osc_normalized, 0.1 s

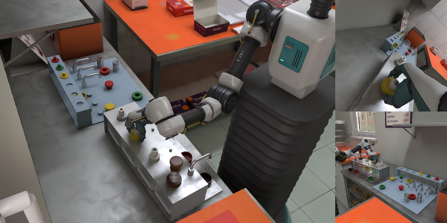R 533 -273 931, 0 0 -100, -9 -100 0, 44, tips 14 17 124, 24 75 126, 6 77 126, -10 42 57, -22 42 52. Base. Camera 1085 408 1834, -54 -52 -67, -74 67 7

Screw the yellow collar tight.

[-0.008, -0.001, 0.004, 0.002, -0.001, 0.315, -0.04, 0.000, -0.015, 0.001, 0.001, 0.015, 0.001, 0.000, 0.012, 0.001, 0.000, 0.000, 0.000, 0.000, 0.000, 0.000, 0.000, 0.000, 0.000]
